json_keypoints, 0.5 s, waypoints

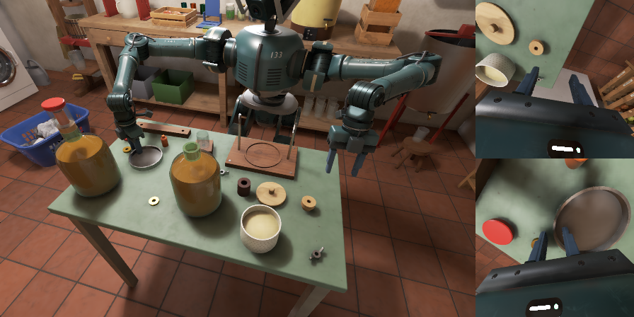R 493 -370 780, -1 -1 -100, 31 95 -1, 30. L 463 363 928, 23 5 -97, -21 98 0, 60. Base. Camera 995 253 1400, -68 -26 -69, -37 93 2
{"right": {"points": [494.0, -369.0, 899.7, 485.7, -394.1, 780.0, 501.0, -346.7, 779.4]}, "left": {"points": [434.8, 357.0, 1044.6, 454.3, 402.5, 928.2, 471.1, 324.2, 928.0]}, "base": [0.0, 0.0, 0.000]}

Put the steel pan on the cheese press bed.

{"right": {"points": [494.0, -369.0, 900.1, 490.3, -379.8, 780.2, 496.5, -360.8, 780.0]}, "left": {"points": [434.9, 357.0, 1044.9, 454.4, 402.5, 928.5, 471.2, 324.2, 928.2]}, "base": [-0.2, 0.0, 0.000]}
